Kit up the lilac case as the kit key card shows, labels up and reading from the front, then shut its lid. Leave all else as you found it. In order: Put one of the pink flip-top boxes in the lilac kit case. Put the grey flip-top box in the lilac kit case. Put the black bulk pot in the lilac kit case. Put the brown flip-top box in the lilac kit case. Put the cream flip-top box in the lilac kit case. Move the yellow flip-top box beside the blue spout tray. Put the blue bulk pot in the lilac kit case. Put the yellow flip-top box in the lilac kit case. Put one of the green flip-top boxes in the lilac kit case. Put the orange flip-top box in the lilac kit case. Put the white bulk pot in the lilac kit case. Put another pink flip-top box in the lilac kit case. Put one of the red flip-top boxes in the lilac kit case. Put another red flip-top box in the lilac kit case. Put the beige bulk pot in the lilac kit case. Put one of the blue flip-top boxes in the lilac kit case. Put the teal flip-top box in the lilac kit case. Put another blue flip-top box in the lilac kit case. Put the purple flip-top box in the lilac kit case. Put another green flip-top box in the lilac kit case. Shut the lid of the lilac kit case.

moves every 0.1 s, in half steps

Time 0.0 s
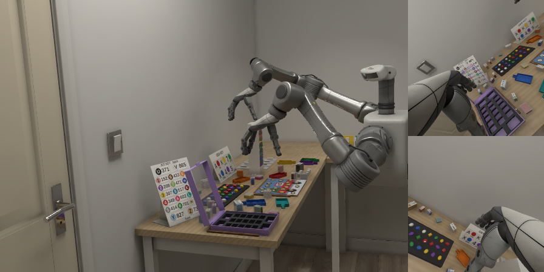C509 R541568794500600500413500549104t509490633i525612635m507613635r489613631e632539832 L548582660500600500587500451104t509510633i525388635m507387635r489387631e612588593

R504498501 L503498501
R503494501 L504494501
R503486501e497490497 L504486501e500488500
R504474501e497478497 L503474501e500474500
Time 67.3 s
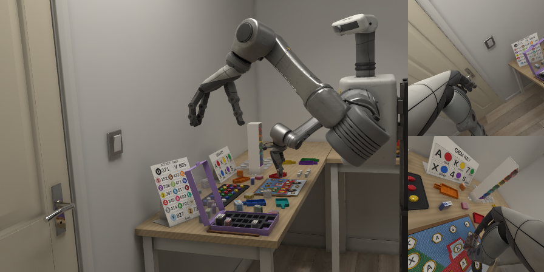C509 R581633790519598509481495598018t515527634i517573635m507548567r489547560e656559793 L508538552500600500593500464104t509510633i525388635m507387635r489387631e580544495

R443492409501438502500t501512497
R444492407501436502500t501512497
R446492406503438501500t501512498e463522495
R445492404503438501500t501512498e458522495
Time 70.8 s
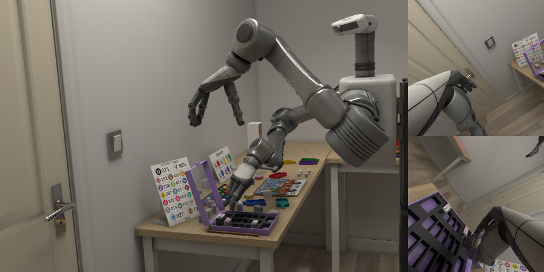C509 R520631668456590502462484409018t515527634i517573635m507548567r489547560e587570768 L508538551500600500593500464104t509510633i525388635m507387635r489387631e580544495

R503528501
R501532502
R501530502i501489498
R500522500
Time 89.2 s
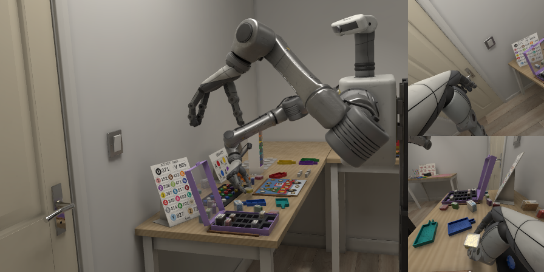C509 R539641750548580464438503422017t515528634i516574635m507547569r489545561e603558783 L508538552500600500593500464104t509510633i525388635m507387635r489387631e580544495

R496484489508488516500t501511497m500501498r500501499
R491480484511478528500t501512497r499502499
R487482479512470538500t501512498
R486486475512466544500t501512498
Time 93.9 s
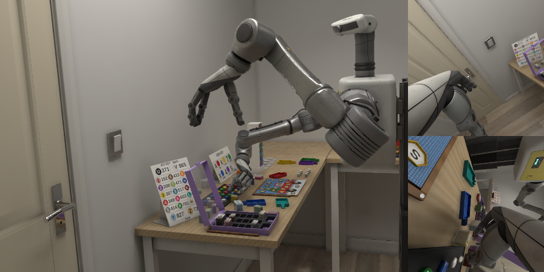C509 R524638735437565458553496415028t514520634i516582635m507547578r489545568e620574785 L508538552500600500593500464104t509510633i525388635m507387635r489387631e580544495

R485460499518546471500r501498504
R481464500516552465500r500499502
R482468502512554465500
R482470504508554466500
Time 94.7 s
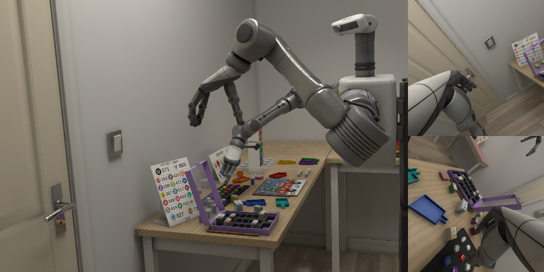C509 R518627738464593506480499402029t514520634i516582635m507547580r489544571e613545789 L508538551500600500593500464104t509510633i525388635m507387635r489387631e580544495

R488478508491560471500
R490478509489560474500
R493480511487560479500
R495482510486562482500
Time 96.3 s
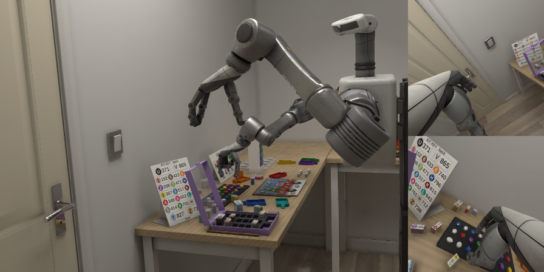C509 R520622739497600495416500554029t514520634i516582635m507547580r489544571e613562786 L508538551500600500593500464104t509510633i525388635m507387635r489387631e580544495

R519538475507560496500e442556458
R520548472506552494500
R517556475506540494500
R511556484504524494500
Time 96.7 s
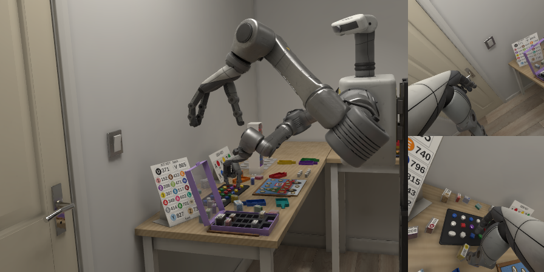C509 R523632734499600499440500580029t514520634i516582635m507547580r489544571e603574778 L508538551500600500593500464104t509510633i525388635m507387635r489387631e580544495

R508542491503510497500
R505520496
R504504499500500500500
hold
hold
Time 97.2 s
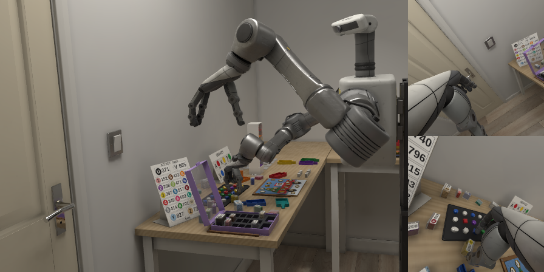C509 R524636733500600500442500581029t514520634i516582635m507547580r489544571e602578775 L508538551500600500593500464104t509510633i525388635m507387635r489387631e580544495

R505510503500504500500
R508522504500508500500
R508528504500508500500e498512492
R504526501
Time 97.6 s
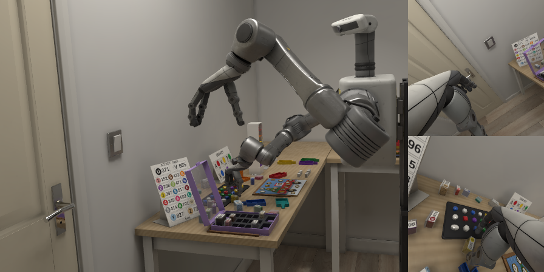C509 R524640733500600500445500584029t514520634i516582635m507547580r489544571e602580774 L508538551500600500593500464104t509510633i525388635m507387635r489387631e580544495

R503520501
R503512501
R503504501
hold
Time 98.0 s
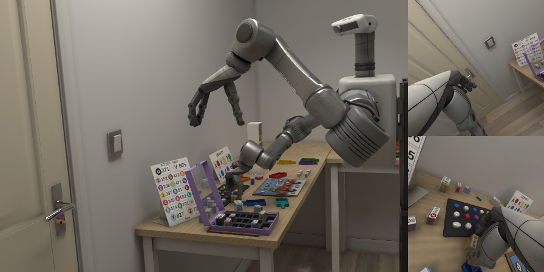C509 R524644733500600500445500584029t514520634i516582635m507547580r489544571e602581774 L508538551500600500593500464104t509510633i525388635m507387635r489387631e580544495

hold
Rt500501500i500499500
Rt500504500i500495500
Ri500492500
Rt500504500i500496500
Rt500503500i500496500
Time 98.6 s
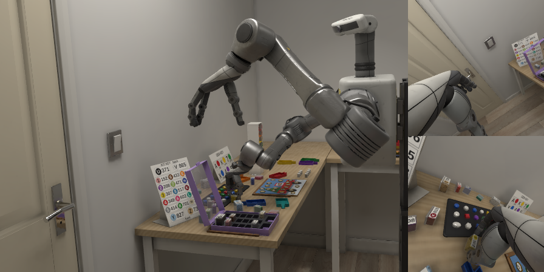C509 R524644733500600500445500584022t514524634i516577635m507547580r489544571e602581774 L508538551500600500593500464104t509510633i525388635m507387635r489387631e580544495

Rt500503500i500496500
Rt500503500
Rt500503500
Rt500502500
Rt500506499i501494499m500500498r500500499
R503500501t501511497i502489497m500500496r500500497
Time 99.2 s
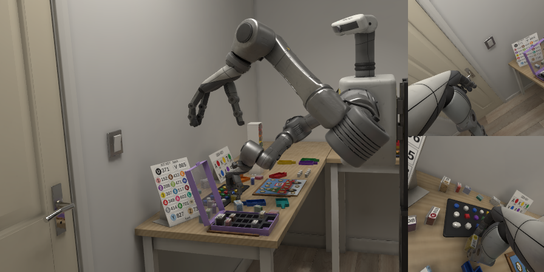C509 R524644733500600500445500584019t515526634i516574635m507547579r489544571e602581774 L508538551500600500593500464104t509510633i525388635m507387635r489387631e580544495

Rt501512497i502488497
R503498501t501513497i502487497m500500497r500500497
R502490499t501512497i501488497m500500497r500500497
R502480499t501512497m500500497r500500497
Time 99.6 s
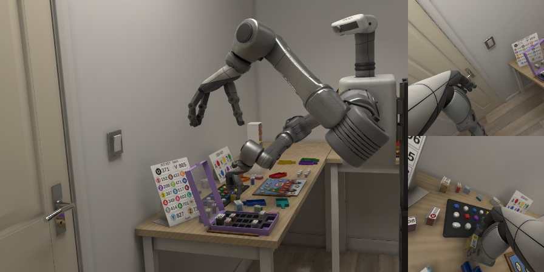C509 R524642733500600500445500584017t515527634i517573635m507548575r489544566e602581774 L508538551500600500593500464104t509510633i525388635m507387635r489387631e580544495

R503470501t501512497m500500497r500500497
R503466501t501512498m500500497r500501497
R503476501t501512498m500500497r500501497
Rt501512498m500500497r500501497
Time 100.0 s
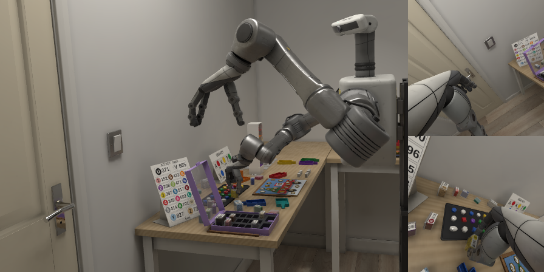C509 R524637733500600500445500584018t515526634i516573635m507548571r489545563e602579775 L508538551500600500593500464104t509510633i525388635m507387635r489387631e580544495

R503498501t501513497m500500497r500501498
Rt501513497m500501498r500501498
R504496499500498500500t501512497m500501498r500501499
R505480490501486497500t501512497r500501499
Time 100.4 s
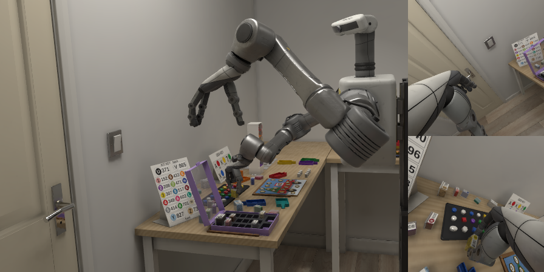C509 R525637733500600500445500584018t515527634i516573635m507548568r489546561e602579775 L508538551500600500593500464104t509510633i525388635m507387635r489387631e580544495

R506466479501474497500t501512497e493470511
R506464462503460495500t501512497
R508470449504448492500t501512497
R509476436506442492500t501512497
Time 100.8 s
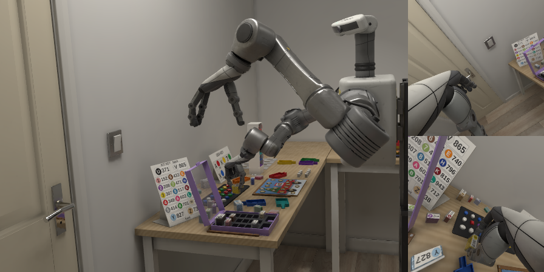C509 R526630724504600504421501561018t515527634i516573635m507549567r489546560e600573777 L508538551500600500593500464104t509510633i525388635m507387635r489387631e580544495

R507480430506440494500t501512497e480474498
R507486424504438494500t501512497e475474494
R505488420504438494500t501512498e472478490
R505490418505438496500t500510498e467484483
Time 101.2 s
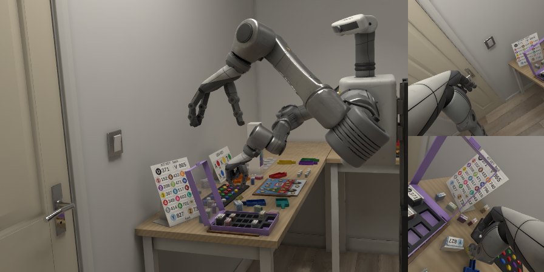C509 R527627708505599511402503520002t517537631i518562632m507548567r489546560e594568775 L508538551500600500593500464104t509510633i525388635m507387635r489387631e580544495

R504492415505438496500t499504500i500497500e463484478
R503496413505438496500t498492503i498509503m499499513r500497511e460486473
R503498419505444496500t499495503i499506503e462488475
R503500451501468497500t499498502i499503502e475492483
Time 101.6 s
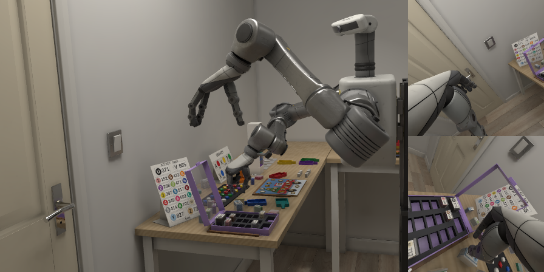C509 R527627690502598518403506478009t516533634i517568635m507547579r489543570e586565770 L508538551500600500593500464104t509510633i525388635m507387635r489387631e580544495

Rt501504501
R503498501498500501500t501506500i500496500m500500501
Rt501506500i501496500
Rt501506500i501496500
